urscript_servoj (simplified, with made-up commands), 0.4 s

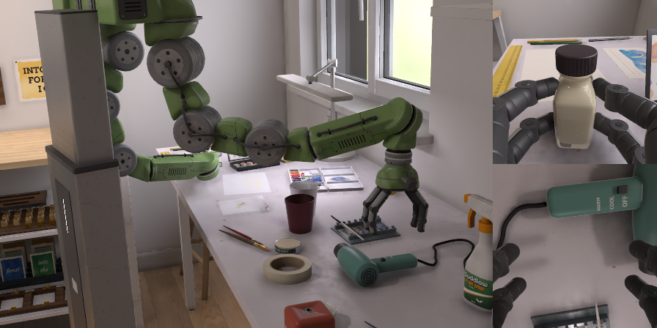R joints 43 15 53 40 122 141 -78, 441 -552 93, -7 -1 -100, -94 34 6, 98, tips 18 -57 147, 18 57 147, -18 57 146, -18 -57 147. L joints 2 -29 30 80 77 71 -15, 444 429 43, 43 88 -17, 90 -44 0, 26, tips 18 21 146, 18 -21 145, -18 -22 145, -18 23 146. Torso joints 648. Base. Camera -527 -1574 649, 48 84 -27, 86 -51 -5
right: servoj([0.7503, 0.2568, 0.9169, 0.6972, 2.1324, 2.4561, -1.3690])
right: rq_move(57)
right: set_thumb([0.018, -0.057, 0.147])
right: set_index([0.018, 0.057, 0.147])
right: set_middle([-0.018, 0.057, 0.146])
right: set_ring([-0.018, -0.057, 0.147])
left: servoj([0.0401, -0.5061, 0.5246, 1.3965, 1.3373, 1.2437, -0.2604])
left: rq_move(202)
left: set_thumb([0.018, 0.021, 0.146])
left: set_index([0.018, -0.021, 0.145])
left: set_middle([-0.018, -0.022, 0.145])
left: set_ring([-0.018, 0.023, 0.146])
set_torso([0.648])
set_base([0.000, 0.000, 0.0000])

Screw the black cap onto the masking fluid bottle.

right: servoj([0.8057, 0.5302, 0.7581, 0.4104, 2.0621, 2.4486, -1.5186])
right: set_thumb([0.018, -0.056, 0.146])
right: set_index([0.018, 0.057, 0.146])
right: set_ring([-0.018, -0.056, 0.146])
left: servoj([0.0413, -0.5074, 0.5253, 1.3976, 1.3434, 1.2413, -0.2604])
left: rq_move(232)
left: set_thumb([0.018, -0.012, 0.128])
left: set_index([0.019, 0.023, 0.120])
left: set_middle([-0.017, 0.024, 0.117])
left: set_ring([-0.017, -0.024, 0.117])
set_base([0.000, 0.000, 0.0003])
